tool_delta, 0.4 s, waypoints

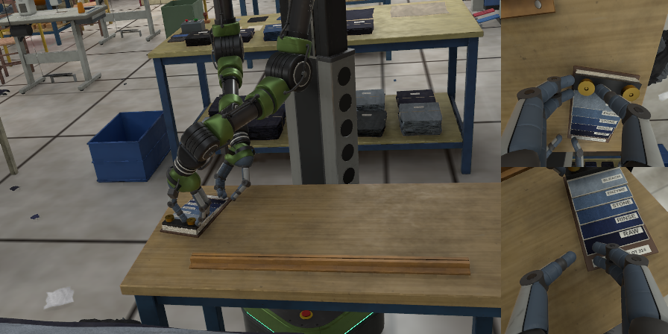R -156 781 1449, -37 76 -53, -82 0 57, 24, tips 0 -21 145, 12 20 147, -12 20 147. L -247 762 1301, 2 100 -1, -93 3 36, 30, tips 0 24 146, 12 -23 147, -12 -23 147. Base. Camera 1670, -5 44 90, 99 12 0

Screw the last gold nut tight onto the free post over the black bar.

R495502503500499500505t500499500i500500500m500507502 L500500500500500500486t500491497i500506498m500507498 B499501500
